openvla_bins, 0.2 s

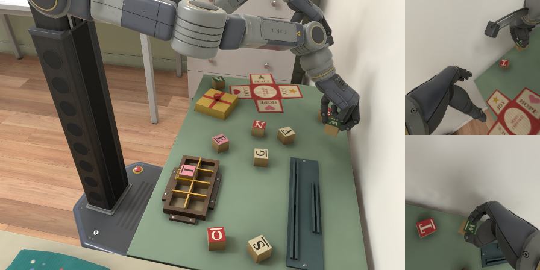R 348 -35 897, 1 77 64, 83 35 -43, 30, tips 15 23 125, 24 68 126, 6 68 126, -10 40 61, -21 39 55. L 304 -276 1028, 0 76 65, -95 -21 25, 96, tips 15 12 123, 21 -106 124, 4 -106 125, -13 -107 122, -28 -104 102. Base. Camera 626, -1 -76 -65

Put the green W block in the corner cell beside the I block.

116 116 114 127 108 110 41 128 128 128 128 128 128 128 128 128 128 129 127 127 129 126 128 128 128 128 128 128 255 128 128 128 128 128 128 128 128 128 128 128 128 128 128 128 128 128 128
